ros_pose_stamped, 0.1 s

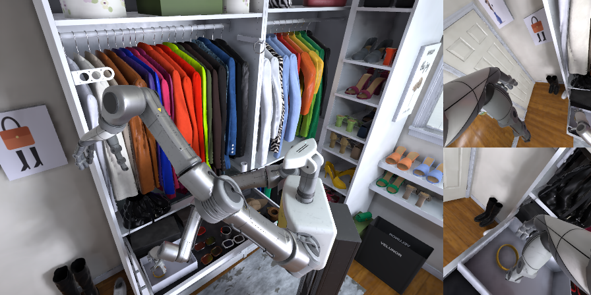R 713 75 63, 0 0 -100, 83 -56 0, 83, tips 11 2 134, 25 101 135, 7 101 135, -11 101 131. L 699 241 820, 0 0 -100, -100 0 0, 104, tips 9 10 133, 25 -112 135, 6 -113 135, -11 -113 131. Camera 269 774 1234, 13 -85 -52, -99 -16 0
right_pose: {position: {x: 0.7125, y: 0.0753, z: 0.0634}, orientation: {x: -0.882, y: -0.471, z: 0.002, w: 0.001}}
right_gripper: {position: 0.0833}
right_thumb: {thumb_x: 0.0106, thumb_y: 0.0015, thumb_z: 0.1340}
right_index: {index_x: 0.0250, index_y: 0.1009, index_z: 0.1354}
right_middle: {middle_x: 0.0065, middle_y: 0.1011, middle_z: 0.1354}
right_ring: {ring_x: -0.0112, ring_y: 0.1013, ring_z: 0.1314}
left_pose: {position: {x: 0.6986, y: 0.2406, z: 0.8203}, orientation: {x: 0.707, y: -0.707, z: -0.001, w: 0.001}}
left_gripper: {position: 0.1037}
left_thumb: {thumb_x: 0.0088, thumb_y: 0.0099, thumb_z: 0.1331}
left_index: {index_x: 0.0249, index_y: -0.1125, index_z: 0.1348}
left_middle: {middle_x: 0.0065, middle_y: -0.1125, middle_z: 0.1353}
left_ring: {ring_x: -0.0114, ring_y: -0.1133, ring_z: 0.1313}

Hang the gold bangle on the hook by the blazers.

right_pose: {position: {x: 0.7123, y: 0.0760, z: 0.0366}, orientation: {x: -0.882, y: -0.471, z: 0.000, w: 0.000}}
right_gripper: {position: 0.0829}
right_thumb: {thumb_x: 0.0103, thumb_y: 0.0016, thumb_z: 0.1339}
right_index: {index_x: 0.0250, index_y: 0.1003, index_z: 0.1358}
right_middle: {middle_x: 0.0065, middle_y: 0.1013, middle_z: 0.1354}
right_ring: {ring_x: -0.0112, ring_y: 0.1015, ring_z: 0.1314}
left_pose: {position: {x: 0.6985, y: 0.2411, z: 0.8203}, orientation: {x: 0.707, y: -0.707, z: -0.001, w: 0.001}}
